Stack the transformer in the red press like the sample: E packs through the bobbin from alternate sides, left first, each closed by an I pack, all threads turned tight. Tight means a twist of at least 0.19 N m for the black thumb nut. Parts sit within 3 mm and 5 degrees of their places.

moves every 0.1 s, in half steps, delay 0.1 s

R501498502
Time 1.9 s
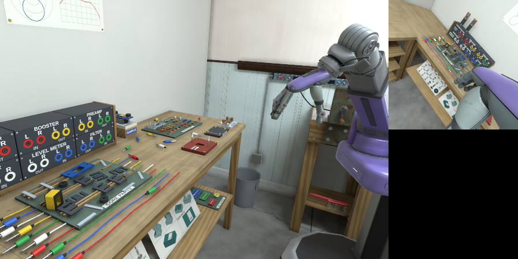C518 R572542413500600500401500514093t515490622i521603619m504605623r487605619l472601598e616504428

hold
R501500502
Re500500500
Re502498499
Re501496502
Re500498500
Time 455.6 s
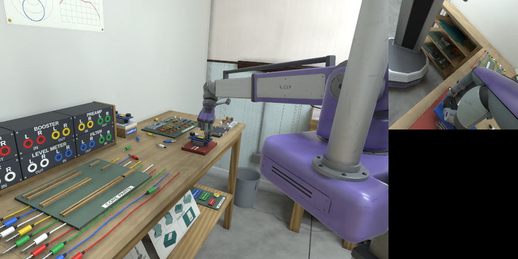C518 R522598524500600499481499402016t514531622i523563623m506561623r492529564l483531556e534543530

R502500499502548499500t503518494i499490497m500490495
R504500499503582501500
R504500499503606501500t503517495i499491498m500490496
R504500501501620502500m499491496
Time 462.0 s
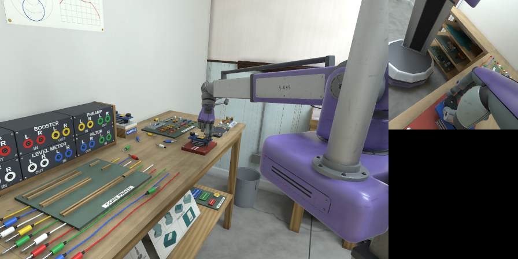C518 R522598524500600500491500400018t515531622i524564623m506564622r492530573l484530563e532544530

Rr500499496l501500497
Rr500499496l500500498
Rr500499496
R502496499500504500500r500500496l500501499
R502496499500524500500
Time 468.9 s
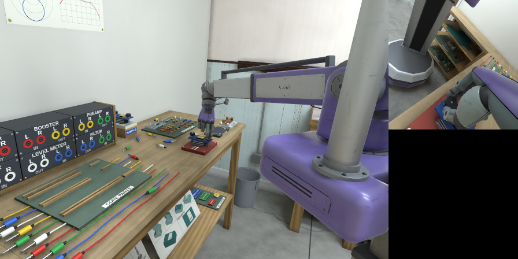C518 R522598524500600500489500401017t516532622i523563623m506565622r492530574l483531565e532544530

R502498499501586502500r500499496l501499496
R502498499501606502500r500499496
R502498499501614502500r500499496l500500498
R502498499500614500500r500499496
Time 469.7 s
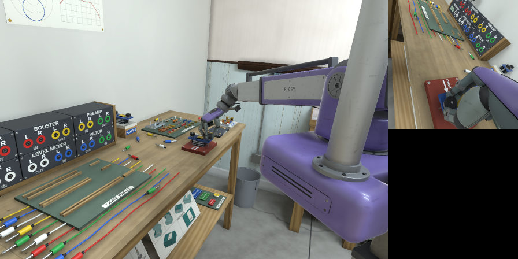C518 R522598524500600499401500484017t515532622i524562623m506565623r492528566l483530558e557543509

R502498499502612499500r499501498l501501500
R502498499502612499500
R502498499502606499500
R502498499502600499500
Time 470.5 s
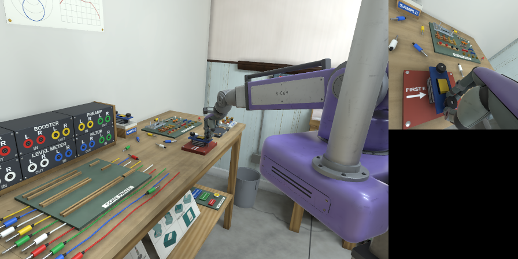C518 R522598523499600499473501596016t514532622i524562623m506566623r492529565l483531557e546542477

R502498499501616497500
R502498499499616498500
R503498501499616498500
R503498501499616498500
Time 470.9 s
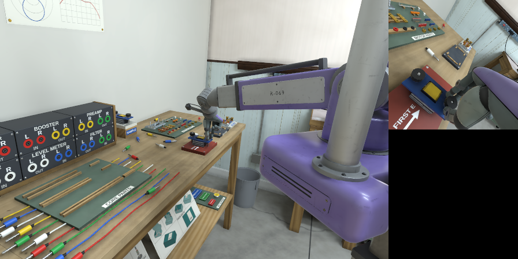C518 R522598524499600500546500589016t515532622i524562623m506565622r492529564l483531557e528542478

R502498499499616498500
R502498499497614499500
R502498499497614499500
R502498499497612499500t503514495i498493498m500493498
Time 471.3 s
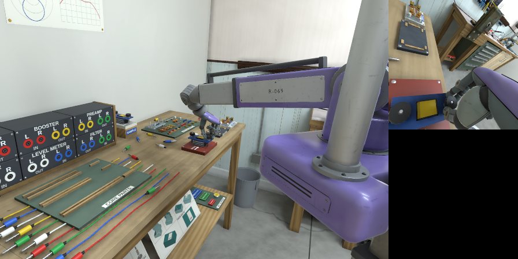C518 R522599524499600501595500530016t515532622i524562623m506565622r492529564l483531557e513543492

R502498499497596499500t501506498i499497499m500497499r500500499
R502498499497574499500t499500500i500499500m500501500r500500501l500499500
R502498499498528501500t499499500i500499500r499500500l499500500
R502496499498480501500t500499500i500501500r500500499l500501500
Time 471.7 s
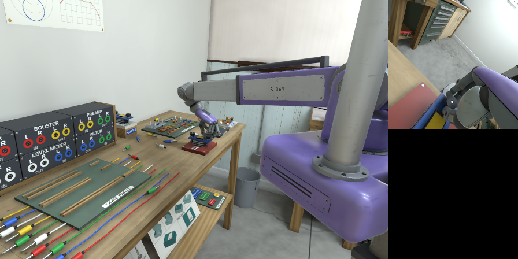C518 R522598524500600500594500465018t515531622i525564623m506566622r492529565l483531557e509544510

R503496497501434502500t500499500m500501500r500500499l501501500
R501498497501404502500t500498500i500502500m500502500l501500500
R501498497500388500500t500495500i500508500m500505500r500500503l500499503
R503498497502384499500t500495500i499510500l500500505
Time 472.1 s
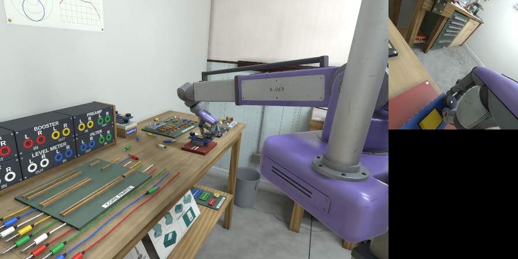C518 R522598524499600500600501497022t515529622i525566623m506567622r492529564l483532556e510543502

R503496497502384499500t500497500i499504499m500502500r499501509l500500506
R504496499503384501500i499499500l500501509
R504496499503382501500i500497500m501499501l500500505
R504496499503382501500m501499500r500502504l500501504
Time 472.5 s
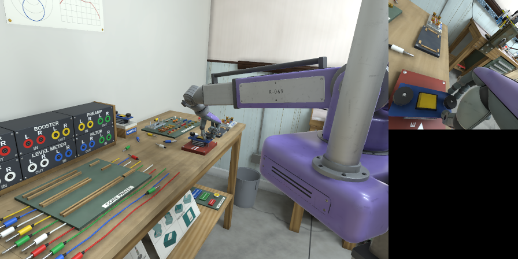C518 R522598524500600499574501568031t515525622i524572623m506571622r491529573l482531564e520542484

R504496499503384501500r500501503
R504496499503384501500r500501503l500501502
R504496499503388501500l500501504
R504496501503392503500
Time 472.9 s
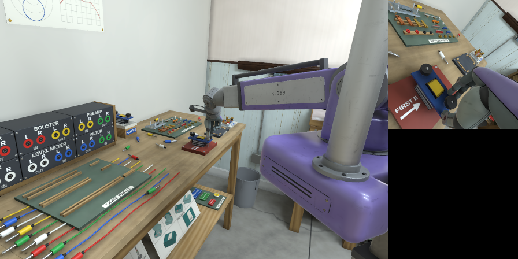C518 R522599523501600498505501600030t515525622i524571623m507570622r491531577l482532567e538542476

R505496502501398504500l500500502
R505496502501398504500l500500501
R503496503501398502500
R501498504503394501500
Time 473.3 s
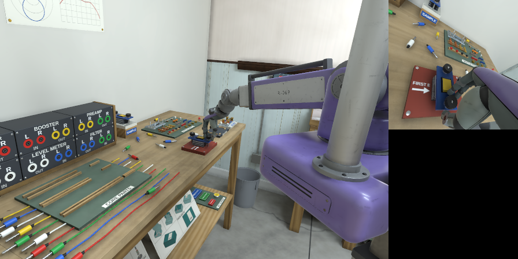C518 R522598523501600499439502579030t515525622i524570623m507570622r491531578l482532570e553542482

R501498504501388502500
R501496504501384504500
R503496503499384503500
R503498503501384502500
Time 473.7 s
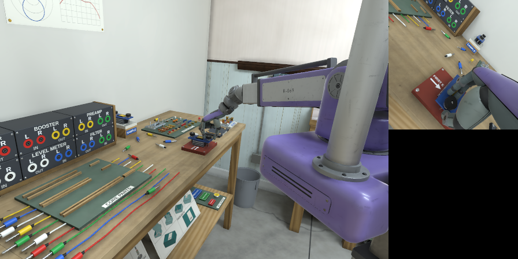C518 R522598524501600500401501517030t515525622i524570623m507570622r491531578l482532570e558542499

R501500502500382500500
R501498502500384500500
R501498502498384501500t500503500i500496500m500499501
R501498502498386501500t500505500i500494500m500496501
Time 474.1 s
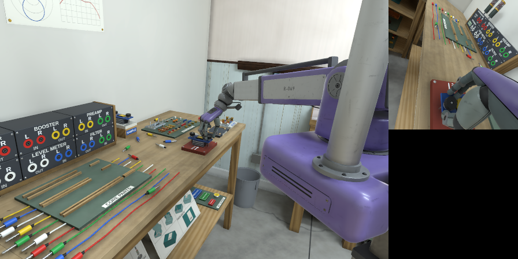C518 R522598524500600501418501442030t515525622i524570623m507570622r491531578l482532570e551543519

R501498502499390498500t500505500i500493500m500495500
R500500500499410498500t500505500i500493499m500494500
R500500500499436498500t500504500i500498500
R500500500500466500500t500502499i499498499m500499499
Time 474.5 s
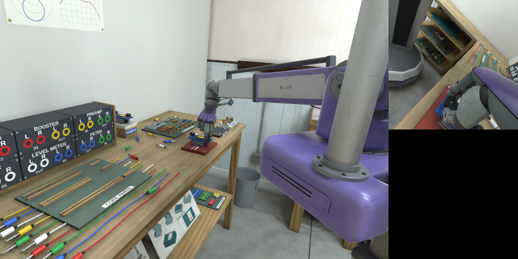C518 R522598524500600500476500403020t515529622i524564623m507565623r491531578l482532570e536543529

Rt500509497i499495499m499497498r500499497l501500499
R502500499500498500500t500514495i498491498m499493497r500499496l501499496
Rt500516494i498490498m499492497r500499496
Rm500492497r500499496l502499496
